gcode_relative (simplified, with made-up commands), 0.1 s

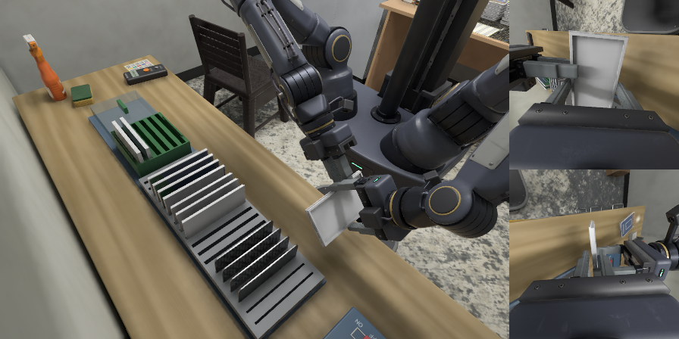R 357 126 966, 0 71 -71, 0 71 71, 20. L 388 159 944, 0 -70 -72, 0 72 -70, 85. Base. Camera 777 316 1449, -45 -52 -73, -77 64 2

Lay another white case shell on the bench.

T1 G91 G1 X1.3 Y-4.2 Z4.1 A-0.3 B0.1 C0.0 S19.5
T2 G91 G1 X-0.2 Y4.6 Z-4.5 A0.7 B-0.1 C0.0 S79.2
